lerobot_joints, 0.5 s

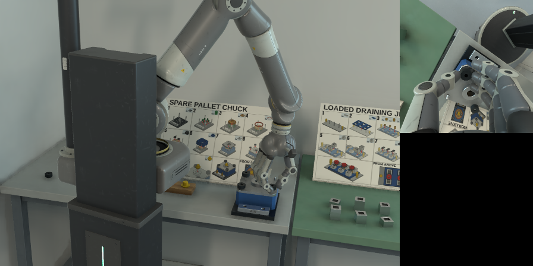R joints 61 28 20 124 -26 40 -173, 366 -287 857, -5 5 -100, -68 73 7, 24, tips 0 -25 176, 30 19 178, 0 22 179, -30 19 177. Torso joints 742. Base. Camera -1125 -732 1575, 85 41 -34, 44 -90 3
{"j1.pos": 60.5, "j2.pos": 28.2, "j3.pos": 19.5, "j4.pos": 123.5, "j5.pos": -26.0, "j6.pos": 40.5, "j7.pos": -172.9, "grip.pos": 16, "thumb_x.pos": 0.0, "thumb_y.pos": -25.4, "thumb_z.pos": 176.1, "index_x.pos": 30.3, "index_y.pos": 19.3, "index_z.pos": 178.1, "middle_x.pos": 0.0, "middle_y.pos": 22.3, "middle_z.pos": 178.7, "ring_x.pos": -30.3, "ring_y.pos": 19.4, "ring_z.pos": 177.2, "t1.pos": 742.2, "forward.pos": 0.0, "left.pos": 0.0, "turn_left.pos": 0.0}

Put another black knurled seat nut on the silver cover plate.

{"j1.pos": 62.3, "j2.pos": 28.9, "j3.pos": 19.8, "j4.pos": 124.0, "j5.pos": -22.6, "j6.pos": 38.0, "j7.pos": -140.4, "grip.pos": 5, "thumb_x.pos": 0.0, "thumb_y.pos": -22.3, "thumb_z.pos": 175.1, "index_x.pos": 30.3, "index_y.pos": 19.2, "index_z.pos": 178.1, "middle_x.pos": 0.0, "middle_y.pos": 18.0, "middle_z.pos": 177.4, "ring_x.pos": -30.3, "ring_y.pos": 19.7, "ring_z.pos": 177.3, "t1.pos": 742.1, "forward.pos": -0.1, "left.pos": 0.0, "turn_left.pos": 0.0}
